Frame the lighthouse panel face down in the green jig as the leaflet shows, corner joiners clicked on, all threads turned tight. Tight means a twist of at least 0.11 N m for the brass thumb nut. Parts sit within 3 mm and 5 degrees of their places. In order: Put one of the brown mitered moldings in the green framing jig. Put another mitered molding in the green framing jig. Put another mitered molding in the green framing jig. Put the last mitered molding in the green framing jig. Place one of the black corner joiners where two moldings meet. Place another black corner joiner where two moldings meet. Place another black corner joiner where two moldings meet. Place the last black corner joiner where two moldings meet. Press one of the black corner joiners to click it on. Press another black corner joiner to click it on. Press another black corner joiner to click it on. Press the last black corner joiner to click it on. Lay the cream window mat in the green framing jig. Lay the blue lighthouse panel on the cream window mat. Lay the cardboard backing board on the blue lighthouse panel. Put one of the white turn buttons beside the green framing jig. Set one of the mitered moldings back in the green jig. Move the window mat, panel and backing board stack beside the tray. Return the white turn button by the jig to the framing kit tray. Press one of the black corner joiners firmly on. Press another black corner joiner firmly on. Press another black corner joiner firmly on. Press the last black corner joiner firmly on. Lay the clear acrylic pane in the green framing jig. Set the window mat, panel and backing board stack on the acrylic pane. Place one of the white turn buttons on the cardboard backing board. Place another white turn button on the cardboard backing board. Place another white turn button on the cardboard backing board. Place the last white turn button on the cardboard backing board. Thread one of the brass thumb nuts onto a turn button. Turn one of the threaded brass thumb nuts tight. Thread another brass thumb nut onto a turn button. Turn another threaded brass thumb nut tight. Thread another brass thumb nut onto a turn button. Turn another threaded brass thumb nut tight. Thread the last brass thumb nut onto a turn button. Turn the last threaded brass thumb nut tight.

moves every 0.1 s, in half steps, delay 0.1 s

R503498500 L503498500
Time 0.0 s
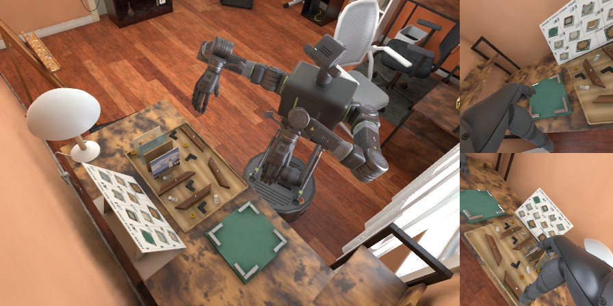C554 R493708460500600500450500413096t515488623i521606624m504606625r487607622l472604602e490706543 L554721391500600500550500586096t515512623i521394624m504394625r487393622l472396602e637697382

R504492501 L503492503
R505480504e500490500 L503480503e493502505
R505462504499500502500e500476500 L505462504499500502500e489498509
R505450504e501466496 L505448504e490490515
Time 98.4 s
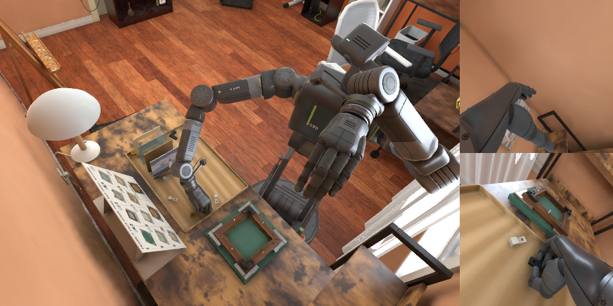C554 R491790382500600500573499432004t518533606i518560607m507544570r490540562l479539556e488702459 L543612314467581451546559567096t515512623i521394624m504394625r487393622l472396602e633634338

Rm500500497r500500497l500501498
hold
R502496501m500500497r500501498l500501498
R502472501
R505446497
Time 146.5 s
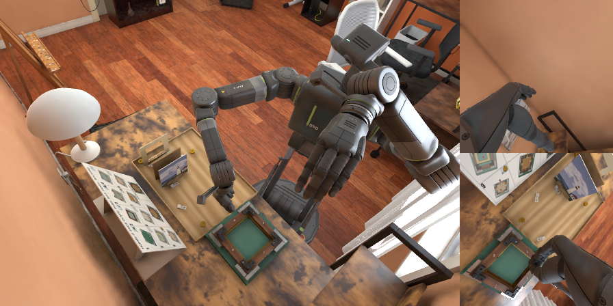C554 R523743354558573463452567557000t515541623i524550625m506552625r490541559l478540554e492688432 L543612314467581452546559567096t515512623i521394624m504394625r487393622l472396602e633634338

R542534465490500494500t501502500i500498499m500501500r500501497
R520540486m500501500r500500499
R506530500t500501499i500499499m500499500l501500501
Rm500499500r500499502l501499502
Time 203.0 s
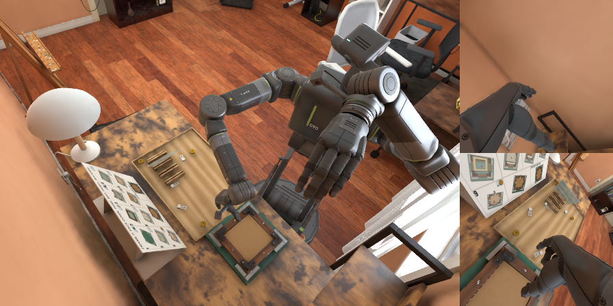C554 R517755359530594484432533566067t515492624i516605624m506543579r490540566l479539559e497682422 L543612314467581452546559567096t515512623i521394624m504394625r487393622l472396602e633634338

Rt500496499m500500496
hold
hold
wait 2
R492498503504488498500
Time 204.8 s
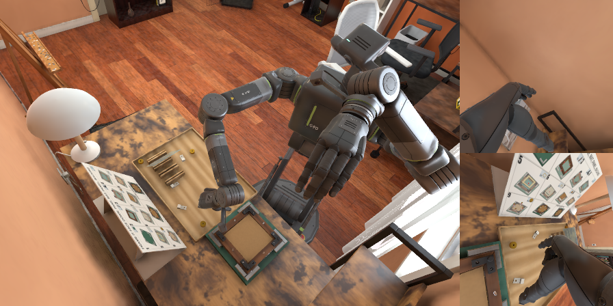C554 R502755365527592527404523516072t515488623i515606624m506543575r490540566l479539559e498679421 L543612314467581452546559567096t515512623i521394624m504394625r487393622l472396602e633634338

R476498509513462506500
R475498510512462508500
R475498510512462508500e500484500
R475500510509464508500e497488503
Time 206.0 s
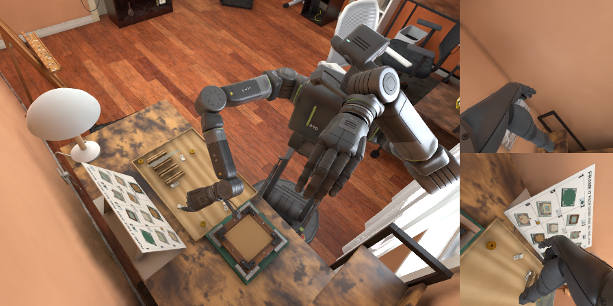C554 R483755371476582552418511444072t515488623i515606624m506543575r490540566l479539559e494673427 L543612314467581452546559567096t515512623i521394624m504394625r487393622l472396602e633634338

R477498514505462512500
R477500514504464514500e481510540
R477500514504464514500e480518544
R477500514504464514500e478522553
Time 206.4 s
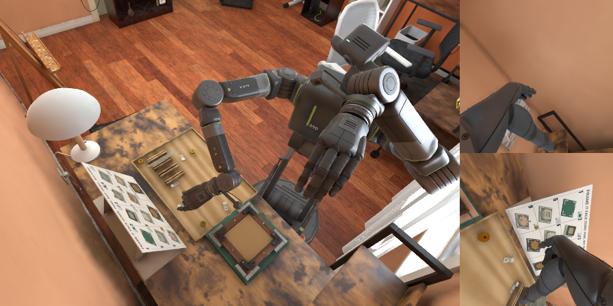C554 R478755373459578547432508427072t515488623i515606624m506543575r490540566l479539559e492673432 L543612314467581452546559567096t515512623i521394624m504394625r487393622l472396602e633634338

R474498515502462513500
R476500516502462513500e484512552
R477498514501464514500e484516558
R477500514500464516500e486524562
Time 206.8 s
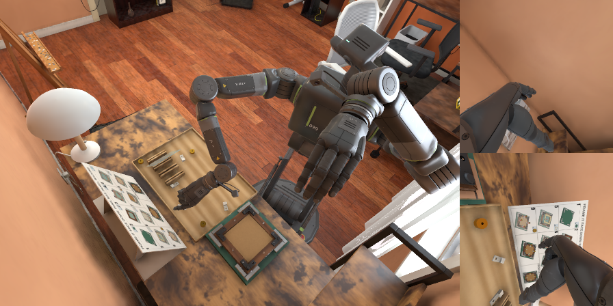C554 R472755376441573536453505412072t515488623i515606624m506543575r490540566l479539559e488676443 L543612314467581452546559567096t515512623i521394624m504394625r487393622l472396602e633634339

R476504516500462516500e486526570
R474518515498464514500
R478544516498466511500t500508502i500491502
R485576511498476509500t500514502i500486502
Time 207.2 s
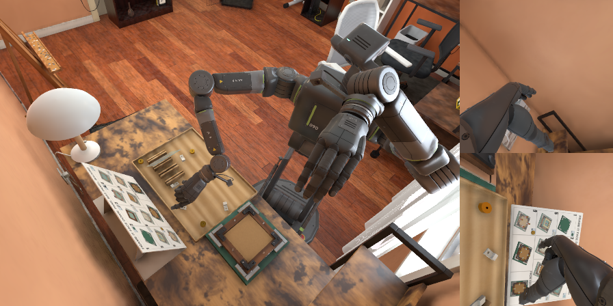C554 R466758378426565517479501402071t515488623i515605624m506543575r490540566l479539559e485682457 L543612314467581451546559567096t515512623i521394624m504394625r487393622l472396602e633634338

R493598508499488504500t500515500i500484497
R499598502t500511495i500488491
R503580500t500509489i500489484
R503544500t501511484i501489487
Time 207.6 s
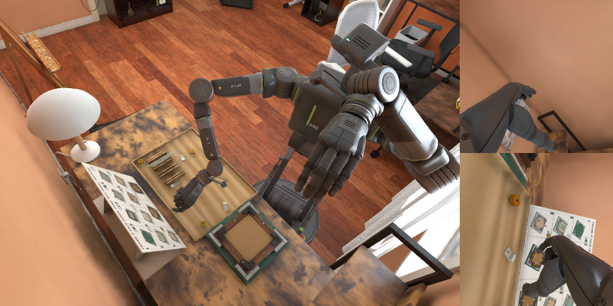C554 R464774379423563510487500401045t515505623i516586621m506543575r490540566l479539559e486691455 L543612314467581452546559567096t515512623i521394624m504394625r487393622l472396602e633634338

R504516501t500510487i501490492
Rt500512493i501490498
Rt501510497i501494499
Rt501504499i501495500
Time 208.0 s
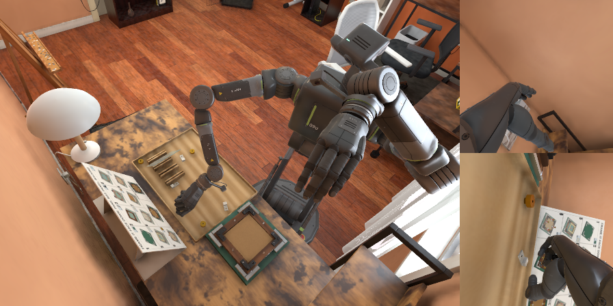C554 R464780379423563510487500401022t516520607i517571608m506543575r490540566l479539559e487695453 L543612314467581451546559567096t515512623i521394624m504394625r487393622l472396602e633634338

hold
Rt500499500i500498500
Rt500501500
Rt500503500
Rt499500500i500499500
Rt500502499i500496499m500500498r500501499
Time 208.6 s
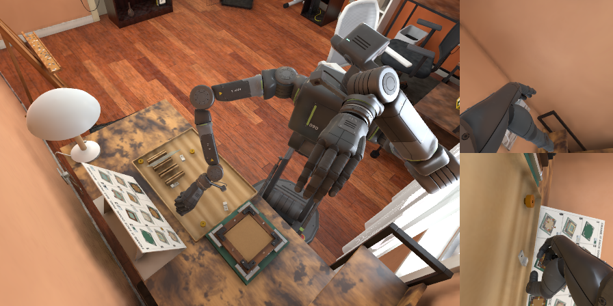C554 R464780379423563510487500401016t517525606i517567608m506543575r490540566l479539559e487695453 L543612314467581452546559567096t515512623i521394624m504394625r487393622l472396602e633634338

Rt500501500i500499500m500500499r500501500
Rt500503499i500498499
Rt501501500i500502500m500500501
R502506501
R500518500500498500500
R500526500t500500501
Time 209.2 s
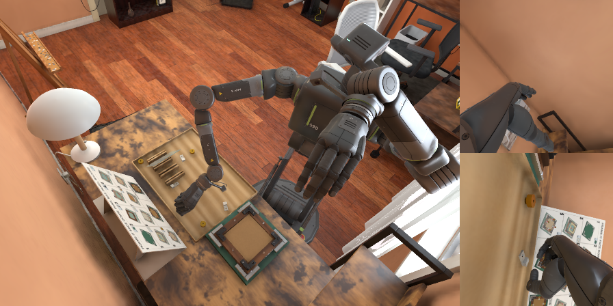C554 R464782379423563510487500401013t518527606i518567607m506543574r490541566l479539559e488696453 L543612314467581451546559567096t515512623i521394624m504394625r487393622l472396602e633634338

R501524498
R503520500
R503516500
R503508500
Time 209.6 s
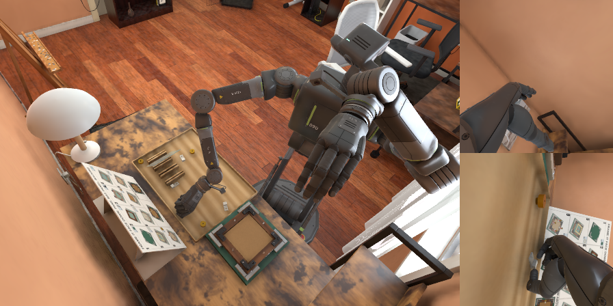C554 R464787379423563510487500401013t518527607i518567607m506543574r490541566l479539559e488698452 L543612314467581452546559567096t515512623i521394624m504394625r487393622l472396602e633634338

hold
R502498501
Rt500505500i500496501
hold
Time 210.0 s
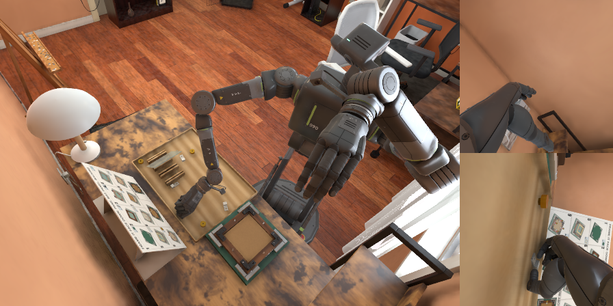C554 R464788379423563510488500401012t517528607i518566608m506543574r490541566l479539559e489699451 L543612314467581451546559567096t515512623i521394624m504394625r487393622l472396602e633634338

Ri500495500
Ri501494500
Rt501501500
Rt501502500i501494500
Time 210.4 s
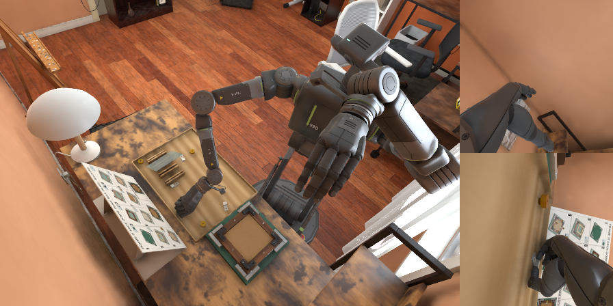C554 R464787379423563509488500401005t517532607i518561609m506543574r490541566l479539559e489699451 L543612314467581451546559567096t515512623i521394624m504394625r487393622l472396602e633634338

Rt500500499i500498498
Rt500503498i500496497m500500498r500500498l500501499
Rt501505497i501495496m500500497r500500497l501500497
Rt501502499i501497499m500500497r500500497l501500497
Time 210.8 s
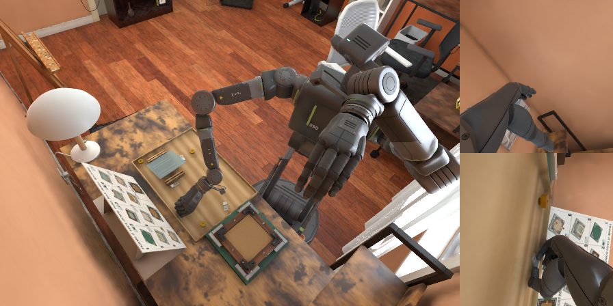C554 R464788379423563510488500401004t517532606i518559608m506543572r490541564l479539558e489699451 L543612314467581452546559567096t515512623i521394624m504394625r487393622l472396602e633634338

Rt500500499i500498499m500500497r500500497l501500497
Rm500500497r500500497
Rm500500497r500500497l500501498
Rt500502500i501496499m500500497r500501498
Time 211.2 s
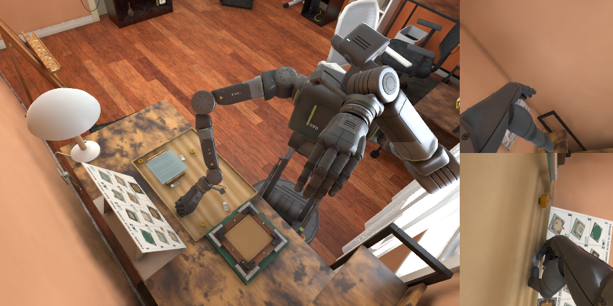C554 R464788379423563510488500401005t518532605i518559608m506543568r490540561l479540555e489699451 L543612314467581452546559567096t515512623i521394624m504394625r487393622l472396602e633634338

hold
hold
Li499500500m500504500
Li498500500m500524497r500516501l500505502
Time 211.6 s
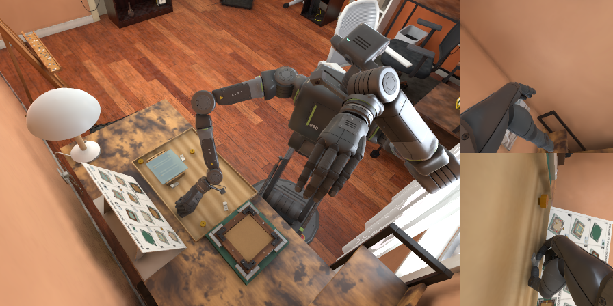C554 R464787379423563510488500401004t518532606i519559608m506543566r490541560l479540554e489699451 L543612314467581451546559567096t515512623i521394624m504395625r487393622l472396602e633634338

Li496500500m501550480r500544493l502529507
Li495500500m502553457r502561465l506557491
Lm502532458r503546448l507557463
Lm501511476r502519459l504530455
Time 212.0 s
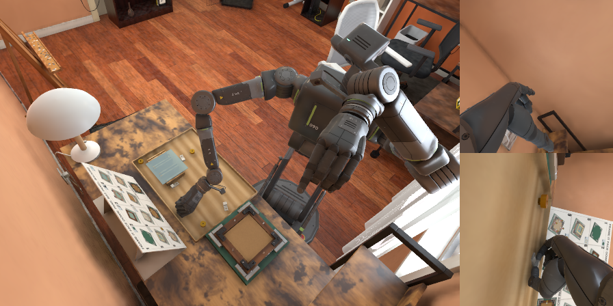C554 R464787379423563510488500401004t518532606i519559608m506543566r490541560l479540554e489699451 L543612314467581451546559567072t515512623i516396624m506454585r489458587l478455592e633634338

Lm500503493l500506469
Lm500501495l500500491
Rt500502499m500501500r499501499l500501499 Lt500499501i500502501r500499496l501500496
R502480501t500503498i500495497m500501499 Lt500493501i500507501
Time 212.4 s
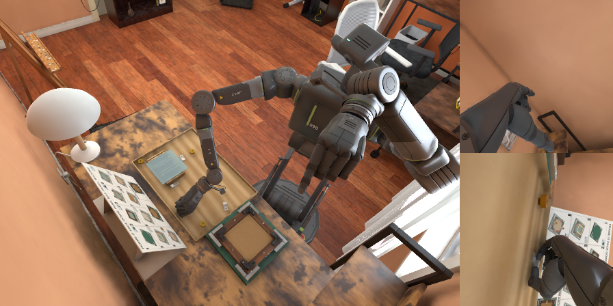C554 R464787379423563510488500401004t518532606i519559608m506544566r490542559l479540554e489699451 L543612314467581451546559567071t515512623i515397625m506457575r490460569l478462562e633634338

R504458501t500504498m500501498r500501498l500501499e492472509 Lt500488502i500512501
R509450502498506490500t500502499i501496498l500500499 Lt500486501i500512496
R516460506497510479500r500500499 Li500511491
R521474510494514471500m500500501 Li500511484
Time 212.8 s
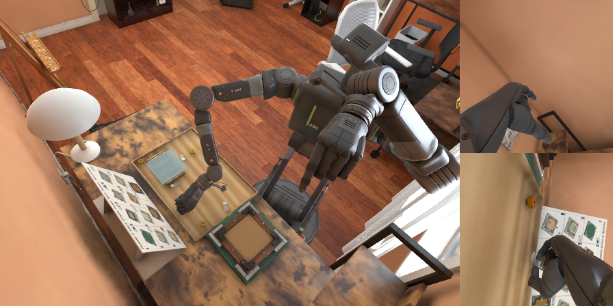C554 R465781379426567511485500401004t518533606i518559608m506545565r490542558l478541552e487695453 L543612314467581451546559567049t515498626i515412623m506456575r490460566l479461560e633634338

R525482511494516468500r500500501l500500501 Lt500499496i501511486
R525486514492518464500 Lt500494492i501510492
R526486512492518464500 Lt500489484i501510498
R525486514489518464500 Lt500489485i501511500
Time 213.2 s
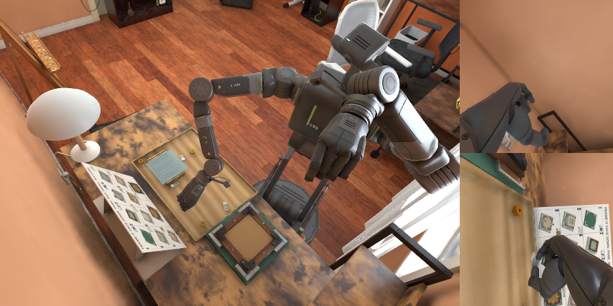C554 R471779382448584515473500404004t518533606i519559608m506545566r490542559l478541553e486690460 L543612314467581452546559567031t516489616i517428608m506457575r490460566l479461560e633634338

R528488514489518464500e496484529 Lt501490490i501505500
R525488517486518464500e498486530 Lt501491497i500504500
R525488517486518464500 Lt501489499i500502500
R525488517485518466500 Lt500499499i501504498m500500499r500500499l500500499
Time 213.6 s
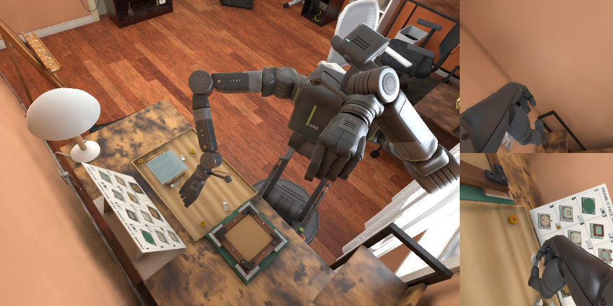C554 R476777385469594512462499407004t518533606i519559608m506545566r490542559l478541553e485688465 L543612314467581452546559567017t516478607i517434608m506457575r490460566l479461560e633634338

R527490515485518466500 Lt500502500i500501500r500500499
R527490515482518466500 Lt501499500r501500500
R525492517482518466500 Lm500500501r500500501
R525492517481518467500 Lt501495500l500500501
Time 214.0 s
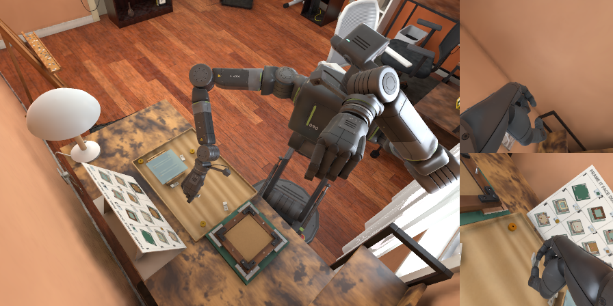C554 R482776388496600502449500414004t518533606i519559608m506545566r490542559l478541553e486687475 L543612314467581452546559567013t517474607i518436608m506457574r491460566l479461559e633634338

R527492518479518469500 Lt500497499i501503498m500499500r499500500l500499500
R527490518479518469500 Lt500492497i501509496m500500497r500500497l500499498
R527492518478516470500 Lt500499500i500499500m500499500r500500499l501500500
R527492518478516470500 Lm500500501r500500501
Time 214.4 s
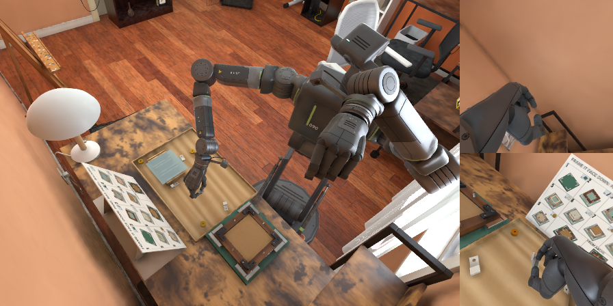C554 R487775390515598489440500420004t518533606i519559608m506545566r490542559l478541553e487688482 L543612314467581452546559567005t518468605i518441606m506457572r490460565l478460558e633634338

R527494521475518470500 Ll500500501
R528494519475518470500
R528494519474518472500
R525494517476516476500
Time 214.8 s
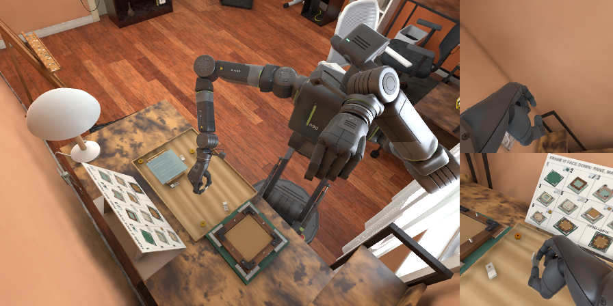C554 R494773393533588467429500429004t518533606i519559608m506545566r490542559l478541553e491690493 L543612314467581452546559567010t518471606i518435608m506456574r490460566l478461559e633634338

R524496515479514479500
R515496510485510487500
R509498505
R503498500498500499500
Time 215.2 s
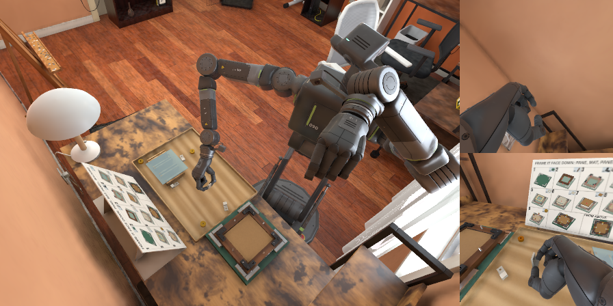C554 R497773395538581455425499434004t518533606i519559608m506545566r490542559l478541553e493691498 L543612314467581451546559567010t518471606i518435608m506456574r490460566l478461559e633634338

hold
hold
hold
L503500500
L498510499501500498500
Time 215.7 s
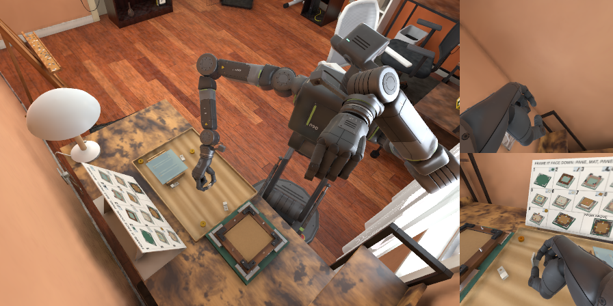C554 R497773395539581456425500434004t518533606i519559608m506545566r490542559l478541553e493691498 L543612314467581451546559567010t518471606i518435608m506456574r490460566l478461559e633634338

L487532494501500496500
L475562489501500490500
L462594486502500486500
L452624485504500483500
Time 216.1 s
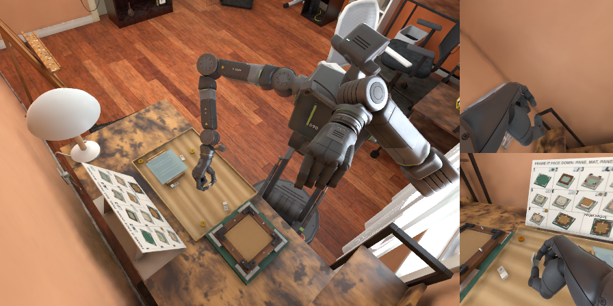C554 R497773395539581456425500434004t518533606i519559608m506545566r490542559l478541553e493691498 L538624312472583452549555567010t518471606i518435608m506456574r490460566l478461559e630639336

L447652488507502480500e453578481
L444678494508502478500
L445700502511502478500
L451714513513502476500
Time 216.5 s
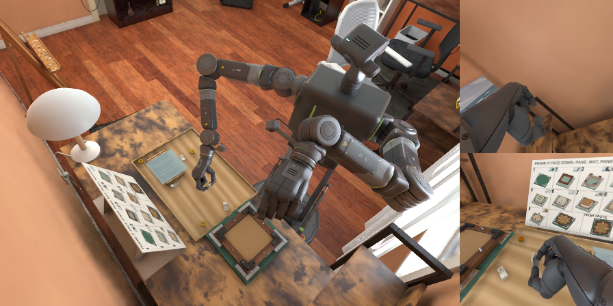C554 R497773395539581456425500434004t518533606i519559608m506545566r490542559l478541553e493691498 L527659311485589457557543570010t518471606i518435608m506456574r490460566l478461559e621657333

L460726531514504478500
L469732547516506479500e464630505
L480730565516506479500e464636517
L490722581517508480500
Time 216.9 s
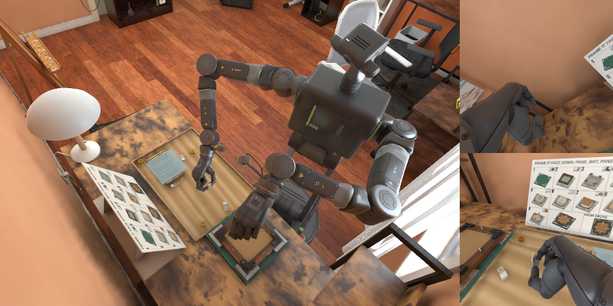C554 R497773395539581456425500434004t518533606i519559608m506545566r490542559l478541553e493691498 L520705320498594467565526571010t518471606i518435608m506456574r490460566l478461559e614682333

L499708595516510482500
L508688603516510485500
L516664604516508488500
L520642602515508489500e496594541
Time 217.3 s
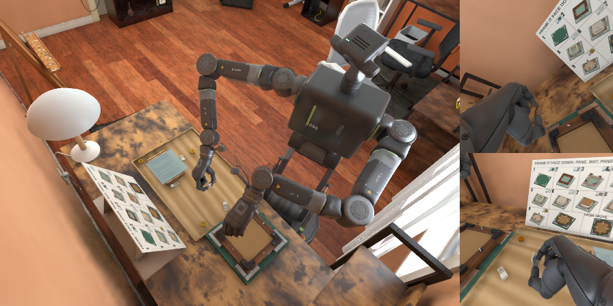C554 R497773395539581456425500434004t518533606i519559608m506545566r490542559l478541553e493691498 L521740337506597476571512569010t518471606i518435608m506456574r490460566l478461559e611699338

L522618596515508492500e499582541
L521592582511506494500e502566537
L517566563510504495500
L513542543
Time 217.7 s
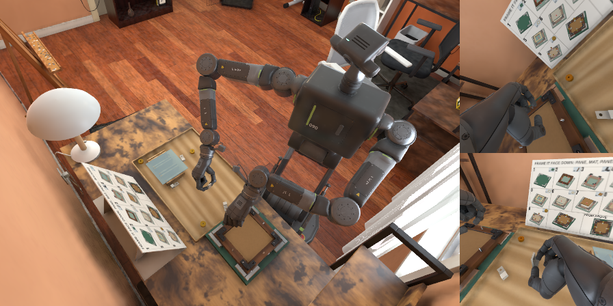C554 R497773395539581456425500434004t518533606i519559608m506545566r490542559l478541553e493691498 L525763356511598485575502566010t518471606i518435608m506456574r490460566l478461559e611715346

L510522522504502498500
hold
hold
hold
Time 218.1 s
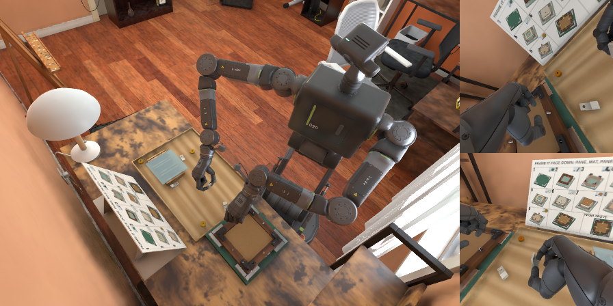C554 R497773395539581456425500434004t518533606i519559608m506545566r490542559l478541553e493691498 L526768360512598487575500566010t518471606i518435608m506456574r490460566l478461559e612719348

hold
hold
L498496499
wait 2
L503498500
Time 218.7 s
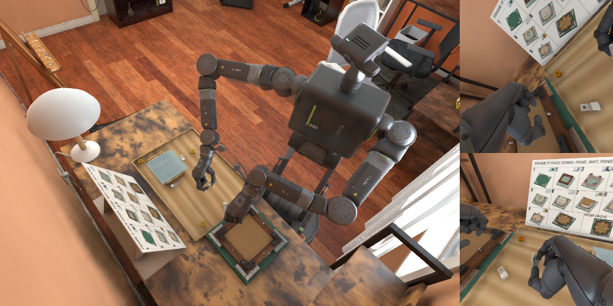C554 R497773395539581456425500434004t518533606i519559608m506545566r490542559l478541553e493691498 L526767360512598487575500566010t518471606i518435608m506456574r490460566l478461559e611719348

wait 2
Le502514510
Le506540527
L502498501e510560543
Le509566553
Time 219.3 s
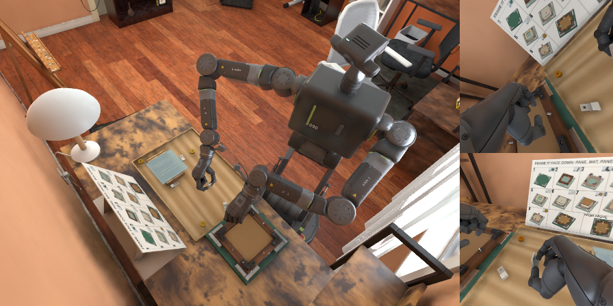C554 R497773395539581456425500434004t518533606i519559608m506545566r490542559l478541553e493691498 L526767360512598487576500566010t518471606i518435608m506456574r490460566l478461559e613726352

Le508562560
Le506558566
Le503552572
Le501546575
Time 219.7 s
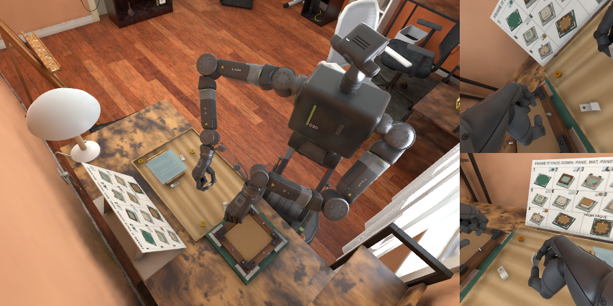C554 R497773395539581456425500434004t518533606i519559608m506545566r490542559l478541553e493691498 L526767360512599487576499566010t518471606i518435608m506456574r490460566l478461559e614735361

Le499534562
hold
L501498498
hold
